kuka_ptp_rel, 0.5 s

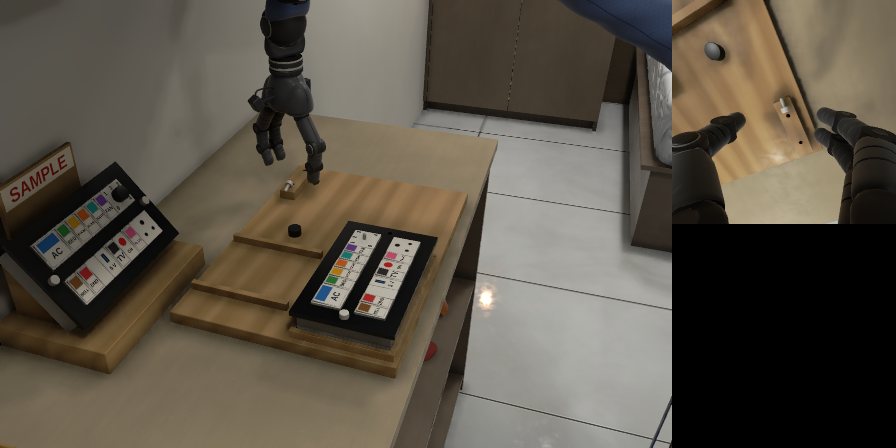R joints 116 31 -115 80 -84 24 173, 889 -257 94, -1 0 -100, 79 -61 -1, 94, tips 0 -63 177, 15 53 178, -15 54 178. Torso joints 467. Base. Camera 587 876 697, 16 -83 -54, -98 -18 -1

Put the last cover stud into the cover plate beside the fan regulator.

GRIP(56.4)
SET_thumb({thumb_x 0.0, thumb_y 14.2, thumb_z 0.0})
SET_index({index_x 0.0, index_y -17.2, index_z 0.1})
SET_middle({middle_x 0.0, middle_y -17.7, middle_z 0.0})
